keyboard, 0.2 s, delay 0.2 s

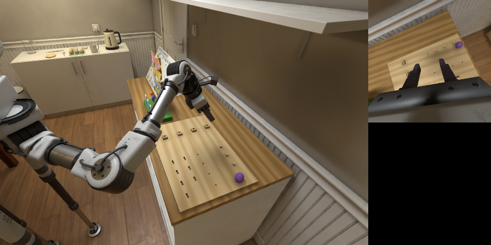R 104 412 577, 53 84 12, 19 1 -98, 48. Base. Camera 1498, 0 62 78, 100 -1 0

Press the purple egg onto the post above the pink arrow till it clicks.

> d23 f32 s29 e1 j2 z4
